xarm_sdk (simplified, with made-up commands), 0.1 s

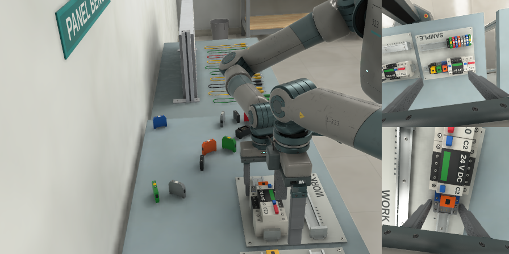R 411 -93 30, 0 0 -100, 98 -18 0, 76. L 483 275 247, 0 0 -100, 17 98 0, 128. Base. Camera 766 928 834, -13 -87 -47, -98 18 -6
right.set_servo_cartesian([411.0, -93.3, 29.6, 179.9, 0.1, 79.8])
right.set_gripper_position(505)
left.set_servo_cartesian([483.3, 275.3, 247.1, -179.9, 0.3, 169.9])
left.set_gripper_position(850)
base.move(0.0, 0.0, 0.0)

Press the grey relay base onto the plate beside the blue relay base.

right.set_servo_cartesian([411.8, -93.6, 30.8, 179.9, 0.1, 79.8])
right.set_gripper_position(506)
left.set_servo_cartesian([483.6, 275.2, 246.8, -179.9, 0.3, 169.9])
base.move(0.0, -0.1, 0.0)
